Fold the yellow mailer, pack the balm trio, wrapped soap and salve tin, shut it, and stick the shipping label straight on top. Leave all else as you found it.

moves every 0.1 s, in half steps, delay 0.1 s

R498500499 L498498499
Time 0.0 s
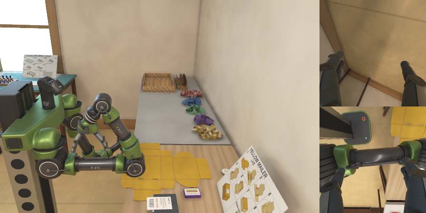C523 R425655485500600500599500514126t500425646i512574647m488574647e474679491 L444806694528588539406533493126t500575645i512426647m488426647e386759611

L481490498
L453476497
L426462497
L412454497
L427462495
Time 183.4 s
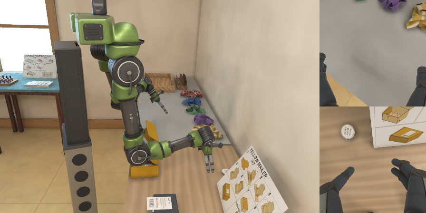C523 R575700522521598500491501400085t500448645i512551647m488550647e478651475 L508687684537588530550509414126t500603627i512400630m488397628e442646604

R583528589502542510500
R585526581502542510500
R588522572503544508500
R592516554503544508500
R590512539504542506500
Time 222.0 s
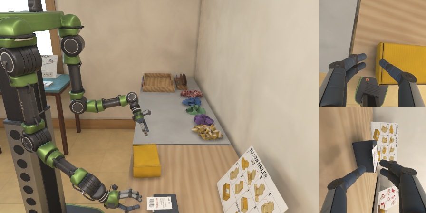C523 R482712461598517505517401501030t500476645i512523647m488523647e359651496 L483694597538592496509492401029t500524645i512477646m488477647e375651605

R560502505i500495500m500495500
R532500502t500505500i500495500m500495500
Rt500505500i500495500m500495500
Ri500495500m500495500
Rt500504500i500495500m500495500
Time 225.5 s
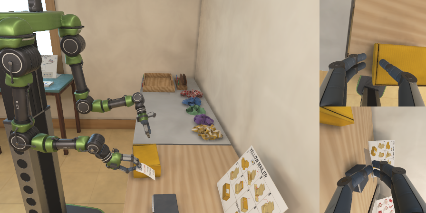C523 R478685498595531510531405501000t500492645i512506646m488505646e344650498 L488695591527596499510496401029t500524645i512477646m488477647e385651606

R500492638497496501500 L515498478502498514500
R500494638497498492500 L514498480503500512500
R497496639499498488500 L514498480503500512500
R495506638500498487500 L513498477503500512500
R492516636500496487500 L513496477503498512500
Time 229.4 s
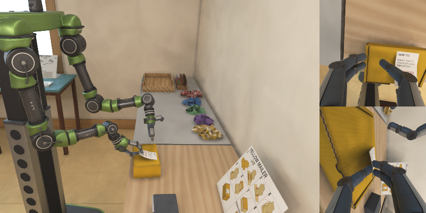C523 R477702552589544510544410506000t500492645i512506646m488505646e364651500 L494694583509600503512502401029t500524645i512477646m488477647e401648604

L512510384
R498498499 L513514377
L509532386
L503548406
L498552439
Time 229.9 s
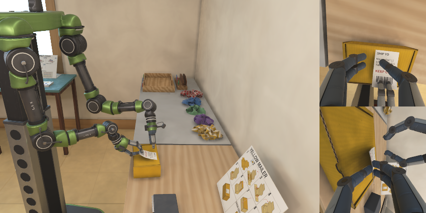C523 R477702552589544510544410506000t500492645i512506646m488505646e364651500 L496697563508600504512503401029t500524645i512477646m488477647e405646598

L499544470
L498534490
L498528499
L497520501
hold
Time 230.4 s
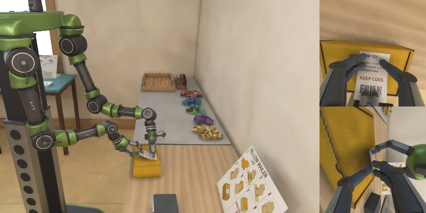C523 R477702552589544510544410506000t500492645i512506646m488505646e364651500 L496707555508600503512502401029t500524645i512477646m488477647e407646596

hold
hold
Rt500505498i500495498m500496498
Rt500502499i500498499m500498499
Rt500499500i500501500m500501500 Lt500501500
Rt500498500i500502500m500502500
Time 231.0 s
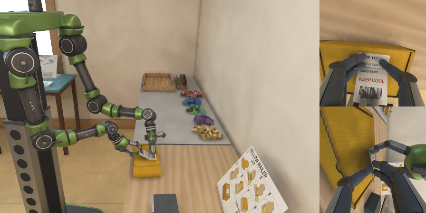C523 R477702552589544510544410506000t500492645i512506646m488506646e364651500 L497707555509600503512502401029t500523645i512477646m488477646e407646596

Rt500496500i500504500m500504500
Rt500495500i500505500m500505500 Lt500501501
Rt500491500i500508500m500508500 Lm500500501
Rt500491501m500507500 Lt500502501
Rt500492501 Lt500502501
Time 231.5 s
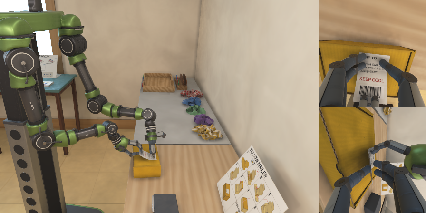C523 R477702552589544510544410506008t500486645i512511646m488511646e364651500 L497707555509600503512502401029t500523645i512477646m488477646e407646596

Rt500494500
Rt500496500
Rt500498500
Rt500500501 Lm500499501
Rt500502500
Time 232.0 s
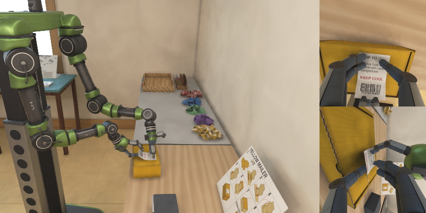C523 R477702552589544510544410506021t500477645i512515646m488516646e364651500 L497707555509600503512502401029t500524645i512477646m488477647e407646596

Rt500503500 Lt500502501
Rt500503500
Rt500503500
Lm500499500
Rt500502500 Lt500503500
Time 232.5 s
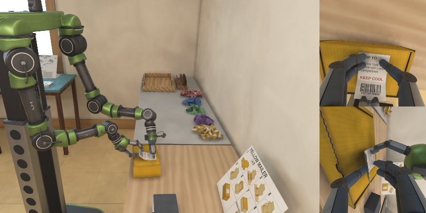C523 R477702552589544510544410506018t500481646i512515646m488516646e364651500 L497707555509600503512502401029t500524646i512477646m488477647e407646596

hold
hold
R475496497 Lt500503501
R449492491
R421486479
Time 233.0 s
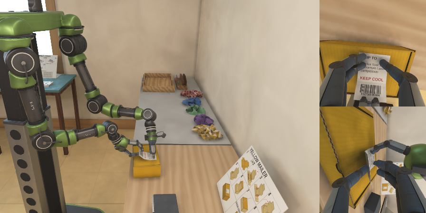C523 R476702552589544510544410506016t500482646i512515646m488516646e363651499 L497707555509600503512502401029t500524645i512477646m488477646e407646596

R406480465t500501500
R397476452 Lm500498501
R396470438 L497506501
R418464418
R447456399
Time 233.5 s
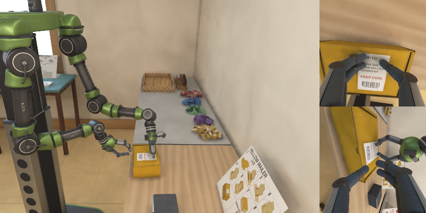C523 R457698545589544510544410506016t500483646i512515646m488516646e347650488 L497707555509600503512501401030t500524645i512477646m488477646e407646596

R468452382
R478452385 L497506501
R485466417 L497500501
L495492502
L476478499
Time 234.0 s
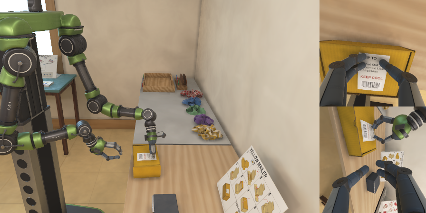C523 R449689523589545511544410506016t500483646i512515646m488516646e329646483 L497707555509600503512502401030t500524645i512477646m488477647e407646596

R499498497 L457470497m500501500
L441482493t500499500
R496498500 L438504494t500498499
L455522496
L477530498
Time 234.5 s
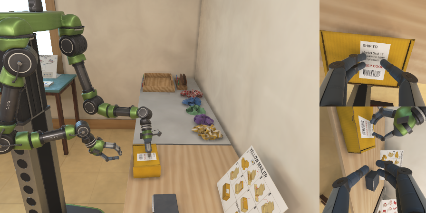C523 R449688521589544511544410506016t500483646i512515646m488516646e327645483 L489705554509600503512502401031t500526646i512477646m488477647e400648597

L492524498
hold
L499500502
L496490500m500501500
L479476498t500500501
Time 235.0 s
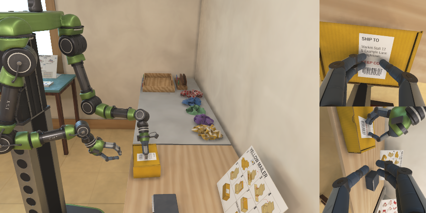C523 R449688521589544510544410506016t500483646i512515646m488516646e327645483 L486708553508600503512502401030t500524645i512477646m488477647e398649598

L460466496
L444480495
L443504494
L458524495
L479532498
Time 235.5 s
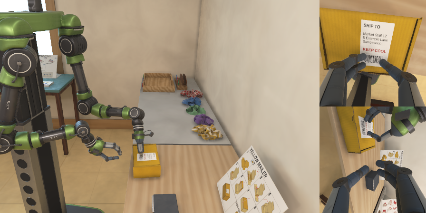C523 R449688521589544510544410506016t500483646i512515646m488516646e327645483 L477705552509600503512502401030t500524646i512477646m488477647e391650600

L494526499
L499516502
Lt500501500
hold
hold
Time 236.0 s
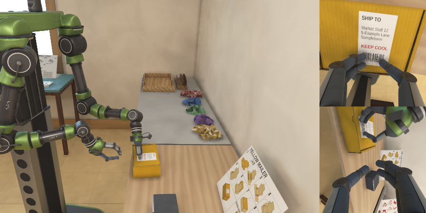C523 R449688521589544510544410506016t500483646i512515646m488516646e327645483 L476708552509600502512501401029t500523645i512477646m488477647e389650600

hold
Lm500499500
hold
R502500501
Lt500502501
hold
R499500502 Lm500499501
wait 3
Rt500492500i500509500m500508500 L496498503t500512501i500491501m500489501
Rt500484500i500517500m500517500 L495482502t500523500i500483500m500478500
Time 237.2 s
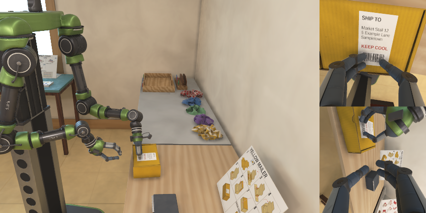C523 R449688521589544510544410506016t500483646i512515646m488516646e328645484 L476708552509600502512501401029t500524645i512477646m488478646e389650600

Rt500476500i500524500m500524500 L491448505t500529499i500481500m500472499
Rt500480500i500521500m500521500 L485418513501500498500t500517499m500484499
L471418546500500491500t500503500m500496500
L454440580501500485500t500495500m500503500
L444460606502500481500
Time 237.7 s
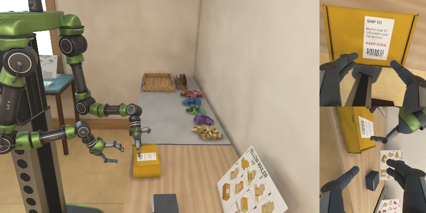C523 R449688521589544510544410506065t500458646i512541647m488541647e328645483 L474698554510599503512502401076t500549645i512458647m488454646e386651602

L441468616502500479500t500497500
L441470616502500479500
L441472616502500479500
L441472616503500479500
L445472609503500479500
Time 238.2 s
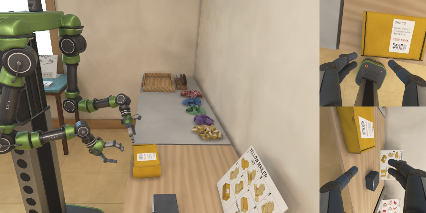C523 R449688521589544510544410506069t500457646i512543646m488543647e328645484 L463690578525597503512500401070t500544645i512457646m488456646e363650608

L461480576
L478488540
hold
hold
hold
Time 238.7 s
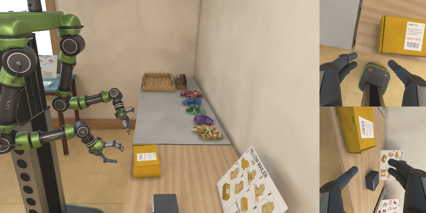C523 R449688521589544510544410506069t500457646i512543646m488543647e328645484 L455686592534594504512500401070t500544645i512457646m488456646e350648604

hold
L500500500501500498500
hold
hold
hold
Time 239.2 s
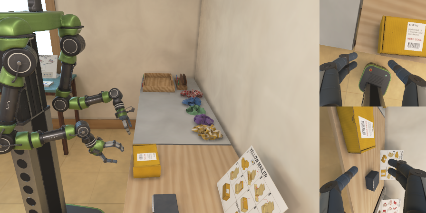C523 R449688521589544510544410506069t500457646i512543646m488543647e328645483 L456687592534594504512500401070t500544645i512457646m488456646e350648604

hold
hold
hold
hold
hold
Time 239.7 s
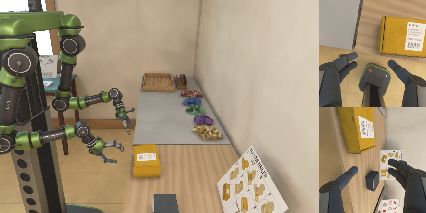C523 R449688521589544510544410506069t500457646i512543646m488543647e328645483 L456687592534594504512500401070t500544645i512457646m488456646e350648604

hold
hold
hold
hold
hold
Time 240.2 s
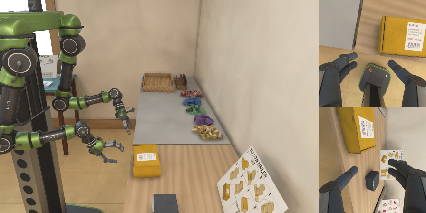C523 R449688521589544510544410506069t500457646i512543646m488543647e328645483 L456687592534594504512500401070t500544645i512457646m488456646e350648604

done
